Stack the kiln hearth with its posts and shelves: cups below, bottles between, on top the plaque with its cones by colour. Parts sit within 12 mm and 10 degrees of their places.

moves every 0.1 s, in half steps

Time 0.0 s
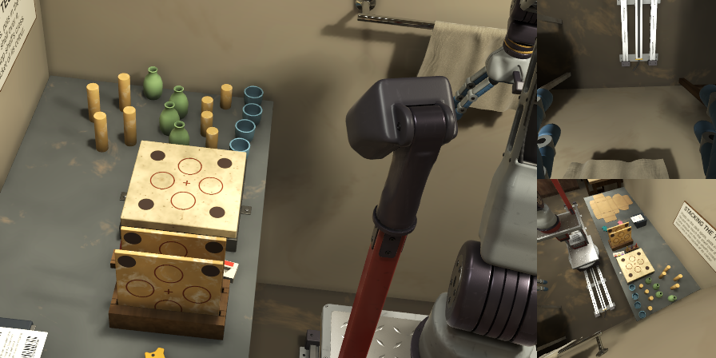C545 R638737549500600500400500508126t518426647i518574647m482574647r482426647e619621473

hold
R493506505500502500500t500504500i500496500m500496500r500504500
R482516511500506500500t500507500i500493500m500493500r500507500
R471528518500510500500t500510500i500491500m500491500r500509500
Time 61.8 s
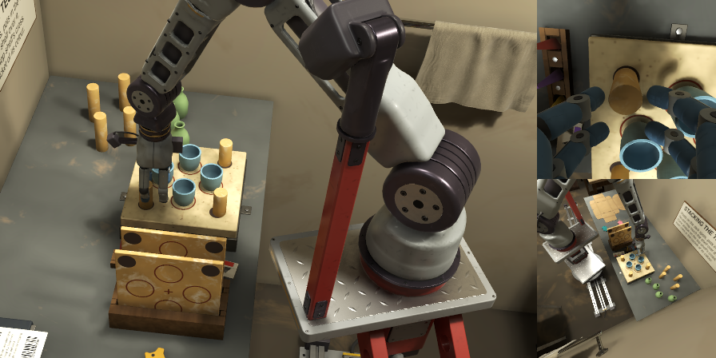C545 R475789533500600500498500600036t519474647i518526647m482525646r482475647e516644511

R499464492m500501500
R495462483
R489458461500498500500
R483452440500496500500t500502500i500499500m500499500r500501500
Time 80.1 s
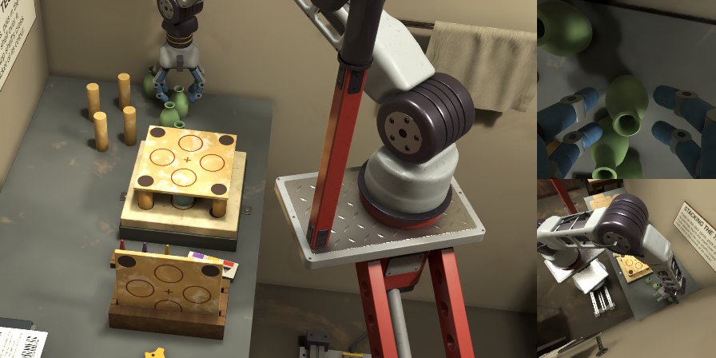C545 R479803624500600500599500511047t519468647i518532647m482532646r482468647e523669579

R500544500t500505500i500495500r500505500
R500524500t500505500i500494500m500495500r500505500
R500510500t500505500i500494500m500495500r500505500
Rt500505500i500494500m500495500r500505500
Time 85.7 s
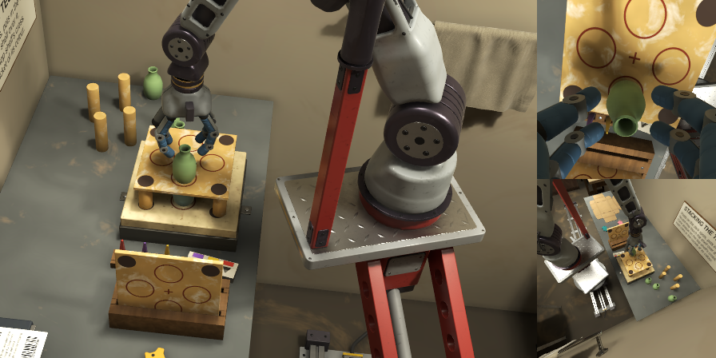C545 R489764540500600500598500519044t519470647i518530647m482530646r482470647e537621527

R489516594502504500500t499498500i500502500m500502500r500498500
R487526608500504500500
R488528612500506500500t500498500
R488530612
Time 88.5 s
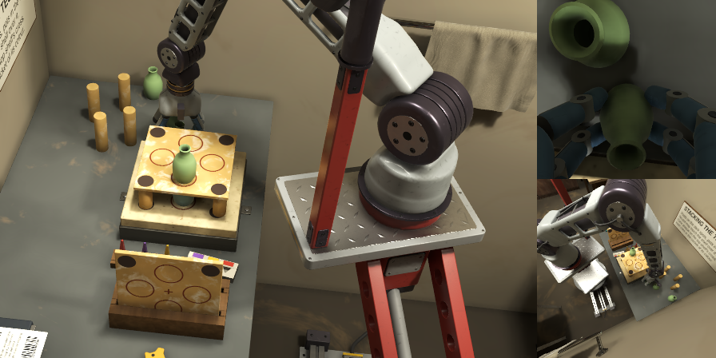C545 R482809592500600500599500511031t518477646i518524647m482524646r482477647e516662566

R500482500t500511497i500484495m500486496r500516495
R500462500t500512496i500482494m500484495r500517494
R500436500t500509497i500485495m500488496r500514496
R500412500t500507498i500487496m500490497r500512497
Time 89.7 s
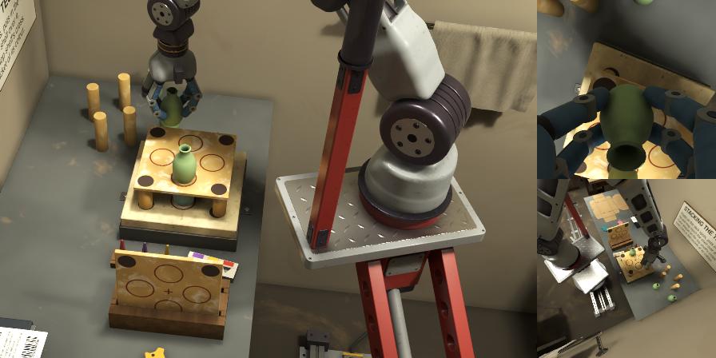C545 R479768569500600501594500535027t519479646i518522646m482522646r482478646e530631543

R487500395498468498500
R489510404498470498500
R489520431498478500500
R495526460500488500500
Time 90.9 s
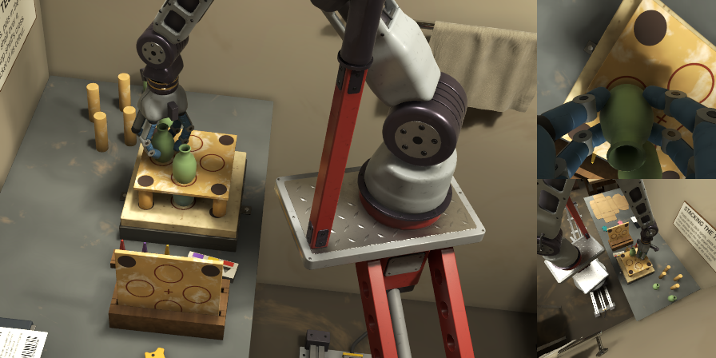C545 R477775551500600500585500552027t519479646i518522646m482522646r482478646e524632534

R500504500500502500500t500499500i500501500m500501500r500499500
hold
R498500500t500499500
Rt500499500i500501500m500501500r500499500
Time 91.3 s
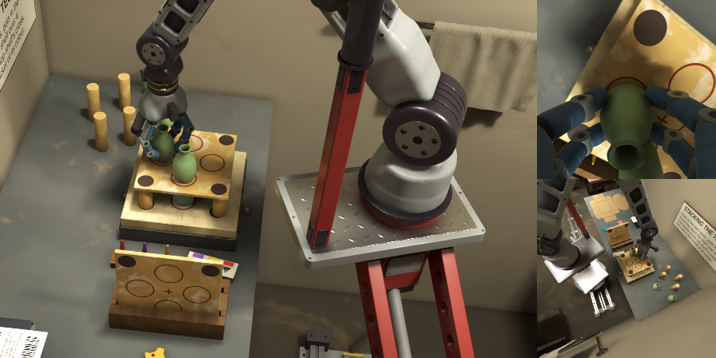C545 R477775551500600500586500552031t519477646i518524647m482524646r482476646e524633534

Rt500497500i500503500m500503500r500497500
Rt500493500i500507500m500507500r500493500
Ri500505500r500494500
Rm500503500r500497500
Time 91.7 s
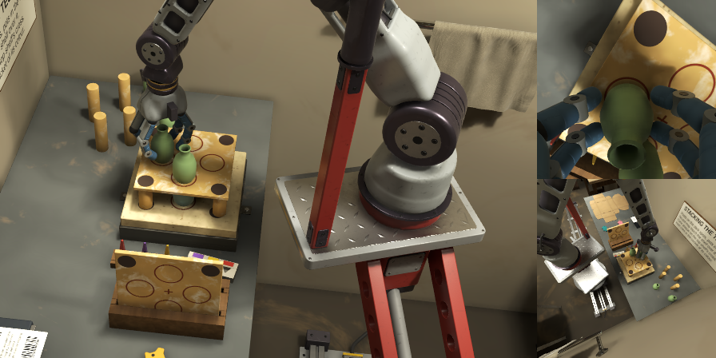C545 R477775551500600500586500551042t519471646i518529647m482529646r482471647e524633534

R500498500r500499500
R500484500
R500464500
R502438500
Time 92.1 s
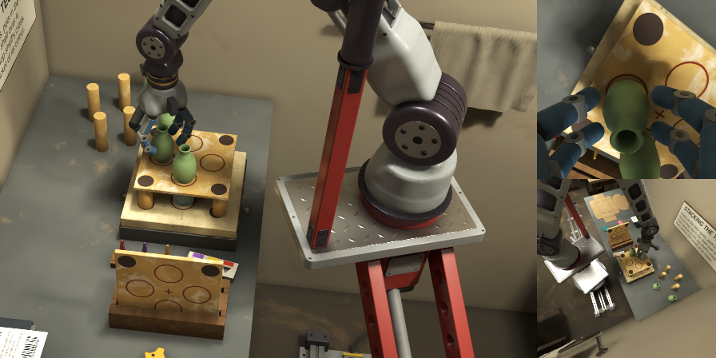C545 R477772551500600500586500551044t519470646i518530647m482530646r482470647e526631533

R501424506500498500500
R500428520500494500500
R497446541500488500500t500498500i500502500m500502500r500498500
R498474565500480500500
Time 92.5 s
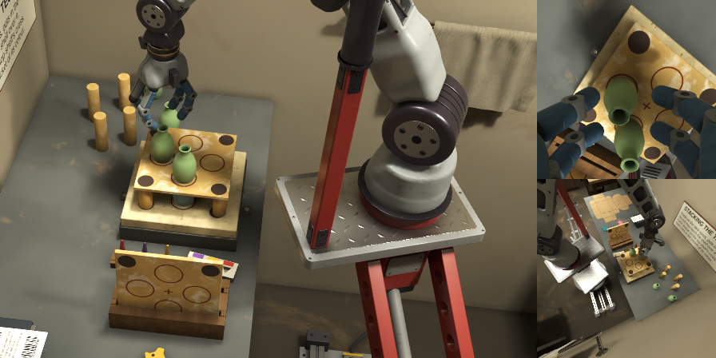C545 R477758557500600500583500556046t519469646i518531647m482531646r482469647e534624532

R497498586500474500500
R498524598500470500500
R498536600500468500500
R498542600500468500500
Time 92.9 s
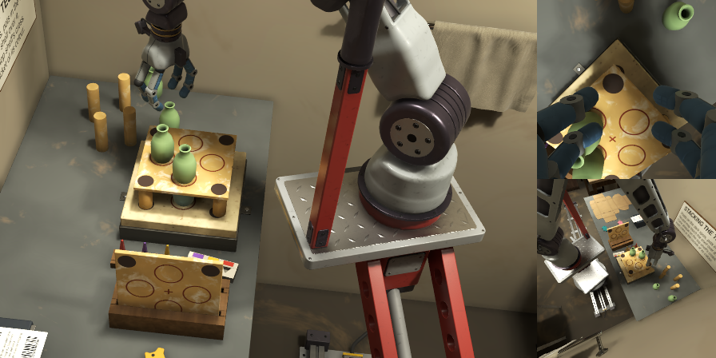C545 R476762576500600499569501573048t519468646i518532647m482532646r482468647e532629542

R498544600500470500500
R498546598502470500500
R497552596502470500500
R498560588502472502500
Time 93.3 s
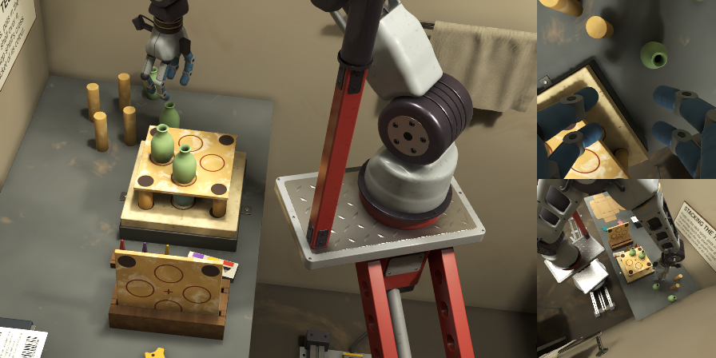C545 R476771594500600499554500584048t519468646i518532647m482532646r482468647e528639556

R498570580500476502500
R499578561500480500500
R498582545502486500500
R498568525502492502500
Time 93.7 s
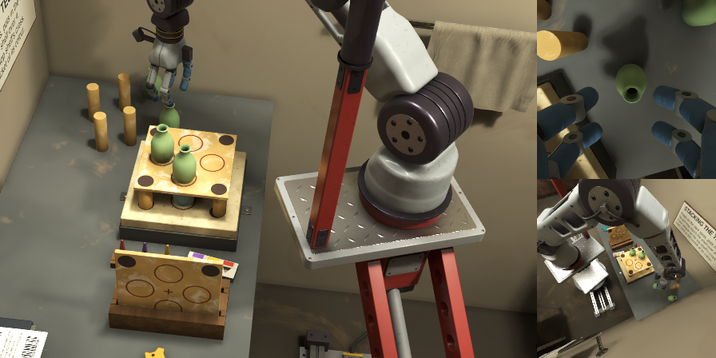C545 R475788608500600500540500591048t519468646i518532647m482532646r482468647e523653567

R500548510
R500524502
R498510500500500500500
hold
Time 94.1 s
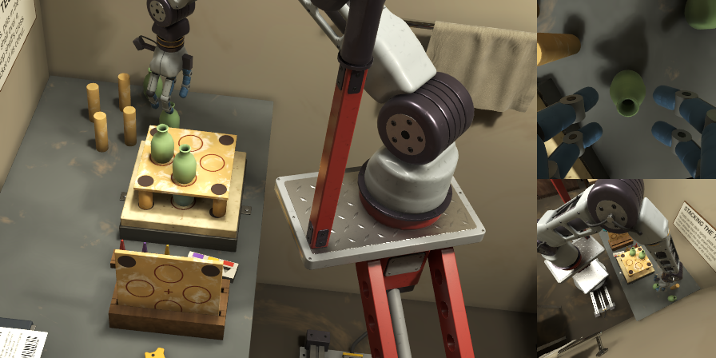C545 R475793609500600499540501592048t519468646i518532647m482532646r482468647e522658569

hold
hold
hold
R502516500
R504534501502500500500
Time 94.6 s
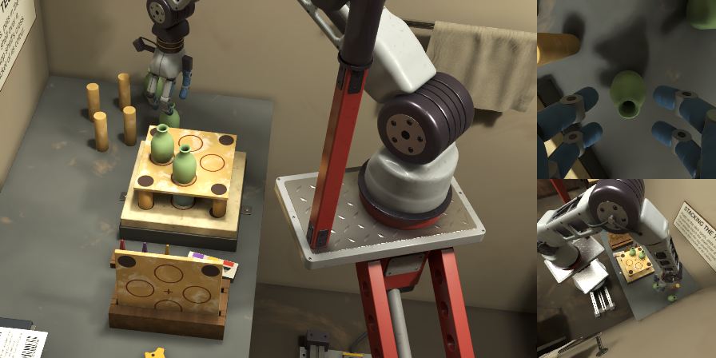C545 R475795609500600500540501592048t519468646i518532647m482532646r482468647e521658569

R504556501
R502562500t500501500i500498500m500499500r500502500
R500560500t500505500i500495500m500496500r500505500
R500546500500500500500i500495500
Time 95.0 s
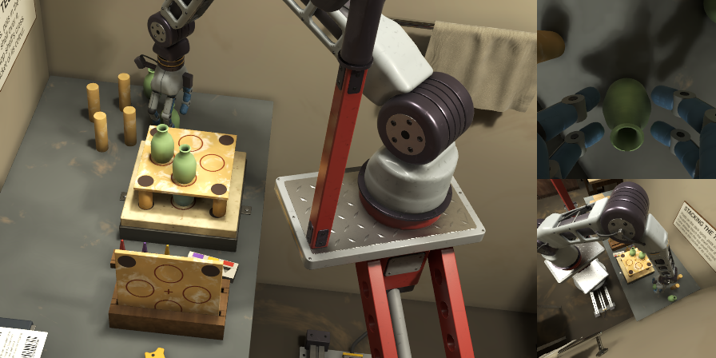C545 R476806609500600500540500592042t519471646i518529647m482530646r482471647e518666572

R500526500t500505500i500495500m500496500r500505500
Rt500505500i500495500m500496500r500505500
Rt500505500i500495500m500496500r500505500
Rt500505500i500495500m500496500r500505500
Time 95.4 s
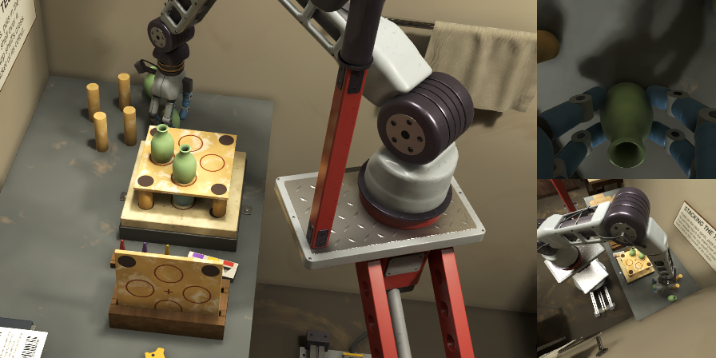C545 R476809609500600500540500592032t519476647i518524647m482525646r482477647e517669573

Rt499500500i500499500m500496501r500505500
Rm500496501r500501500
R500498500t500501500i500497499m500499500r500501500
R500482500t500507499i500491498m500494498r500507498
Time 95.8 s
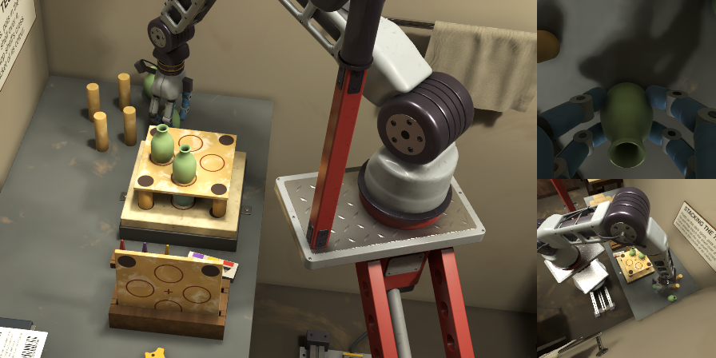C545 R476808609500600500540500592032t518476647i518524647m482523647r482477647e517669573

R500458500t500511497i500486496m500489496r500513496
R503426493500496500500
R509404482500492500500i500486496r500513496
R517396462500486500500t500510497i500484495m500487496r500514495
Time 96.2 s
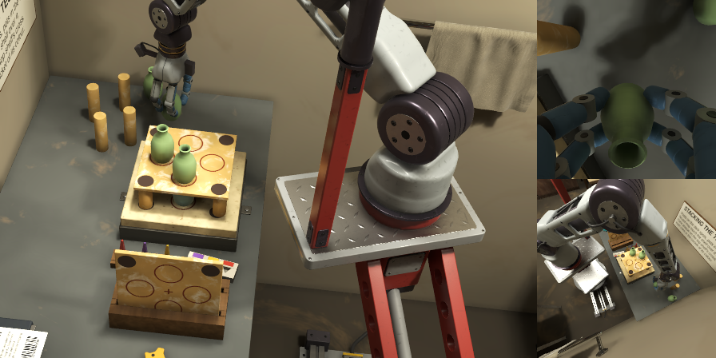C545 R477792606499600501536500593028t518479647i518523647m482522646r482480646e521658569

R524402445500480498500t500511496i500483494m500485495r500515494
R533418427500472498500i500482494r500516494
R539432414500468498500
R545448402498464500500
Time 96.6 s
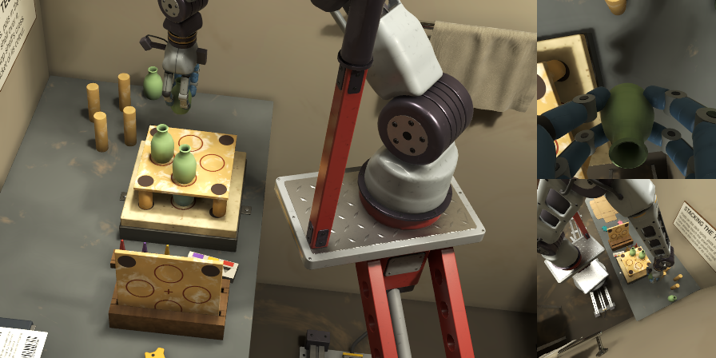C545 R484777591500600501517499599027t519479646i518523647m482522646r482480646e528640557

R546456398498462500500
R548462398498460498500
R546462396500460498500
R548466396500460498500
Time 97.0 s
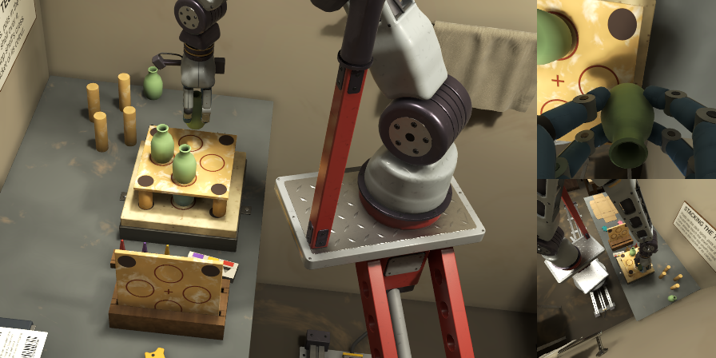C545 R494769570500600501489499599027t519479646i518523647m482522646r482480646e536628544

R548472396498460500500
R544492407498464500500
R536512420498470498500
R523530447500480498500
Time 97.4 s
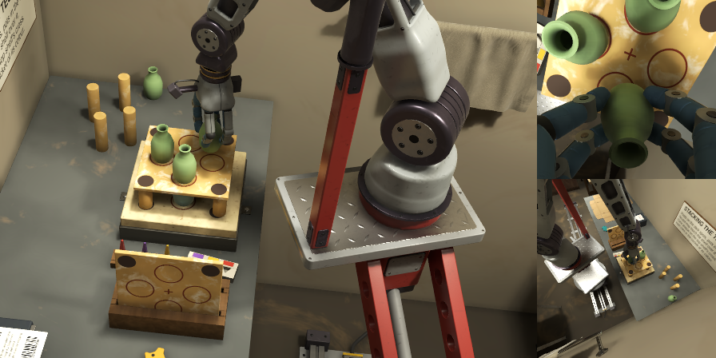C545 R502768552500600500466500594027t519479646i518523647m482522646r482480646e541621534

R511536474500490500500
R504526491
R502512498
hold
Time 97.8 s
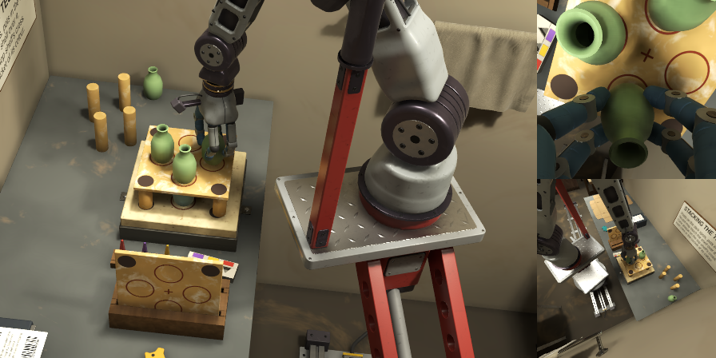C545 R503772549500600500463500593027t519479646i518523647m482522646r482480646e537623534

hold
hold
R500504502
R500510502
R500512502
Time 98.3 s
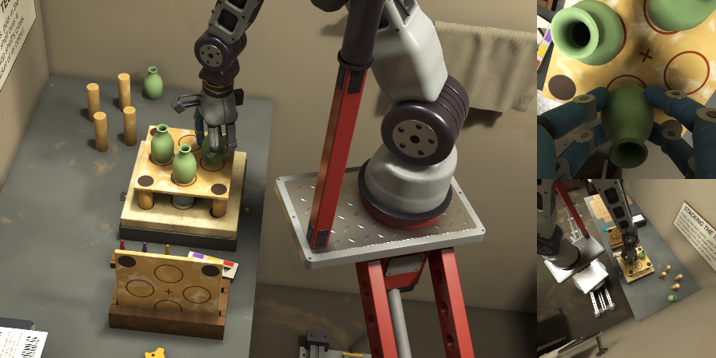C545 R503773550500600500463500593027t519479646i518523647m482522646r482480646e536624534

R500512500t500508497i500486495m500488496r500512496
Rt500503499i500495499m500496499r500504499
R500502500500502500500t500499500i500501500m500501500r500499500
hold
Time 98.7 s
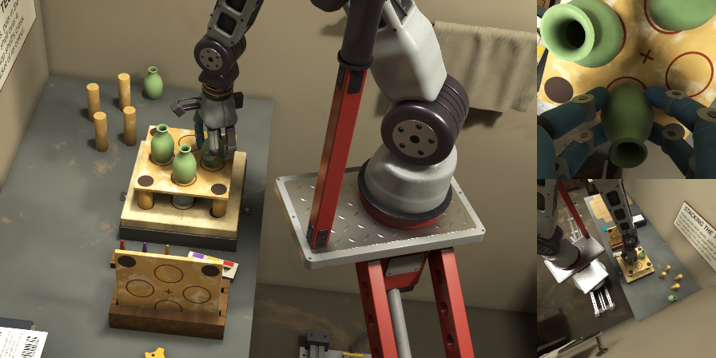C545 R503775550500600500464500593030t519478646i518524647m482523646r482479646e535625535

Rt500499500i500501500m500501500
Rm500501500r500499500
Rt500497500i500502500m500503500r500497500
Rt500493500i500506500m500507500r500492500
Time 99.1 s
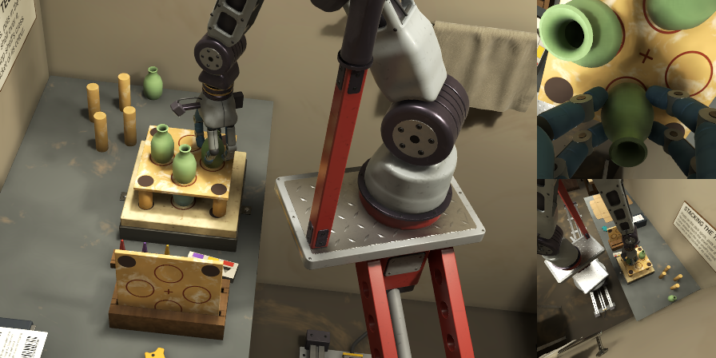C545 R503775550500600500464500593033t519476647i518525647m482525647r482477647e535625535

Rr500492500
Rm500503500r500495500
R500494500i500501499
R500476500
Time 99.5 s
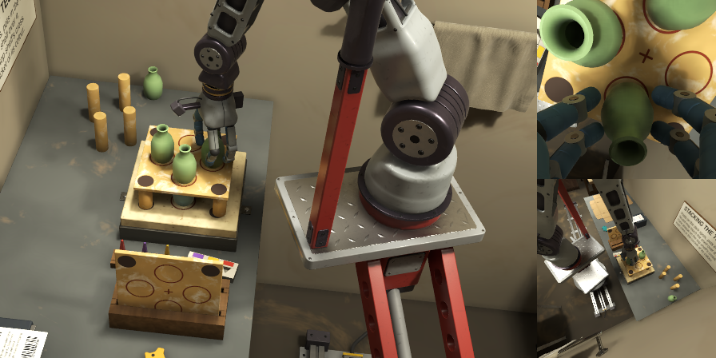C545 R503775550500600500464500593044t519470647i518530647m482530647r482470647e535624535

R500454500
R499428504500498500500
R494418513500494498500
R486430533502488498500
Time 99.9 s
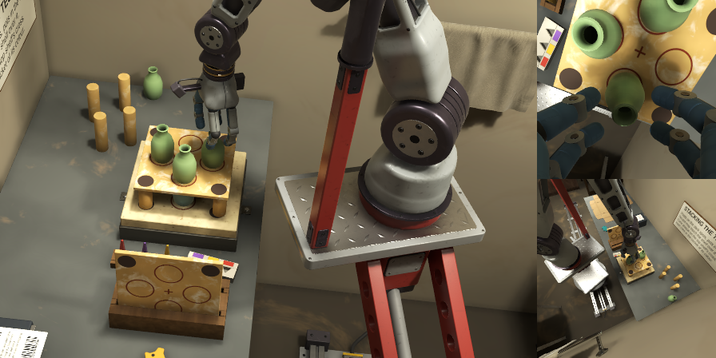C545 R503764550500600500463500593044t519470647i518530646m482530647r482470647e546617531

R474460558504480497500t500498500i500502500m500502500r500498500
R464492582505472495500
R457516595505466495500
R453532600507464495500
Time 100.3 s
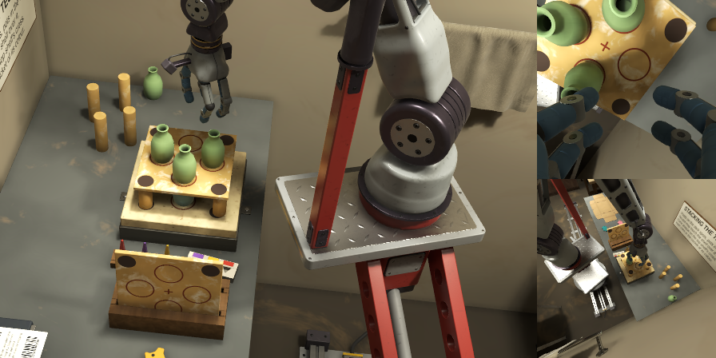C545 R496758566502600503447499584047t519468647i518532646m482532647r482468647e544620536

R455540598508464497500
R455544598508464497500
R455544600508464497500
R455542598508464497500
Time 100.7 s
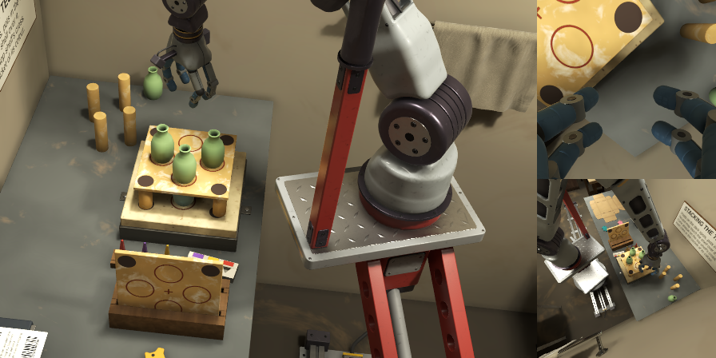C545 R487766586504600508427497568048t519468647i518532646m482532647r482468647e534631548

R455544598508464497500
R455544598508464497500
R455544598508464497500
R457542597508464497500
